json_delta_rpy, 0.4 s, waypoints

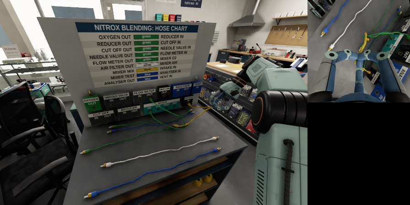R 452 -270 226, 14 50 -85, 95 17 26, 0, tips 0 -9 134, 4 1 133, -6 5 134. Base. Head -17 32. Camera 69 183 562, 81 -25 -53, -30 -95 0

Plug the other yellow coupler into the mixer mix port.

{"arm": {"position": {"x": 13.7, "y": -2.7, "z": 29.3}, "rotation": {"roll": 0.0, "pitch": 0.0, "yaw": -0.5}, "grip": 0.14, "thumb": {"thumb_x": 0.0, "thumb_y": 19.0, "thumb_z": -17.0}, "index": {"index_x": -24.0, "index_y": -12.0, "index_z": -26.0}, "middle": {"middle_x": 25.0, "middle_y": -16.1, "middle_z": -28.0}}, "base": {"forward": -0.1, "left": 0.0, "turn_left": 0.0}}
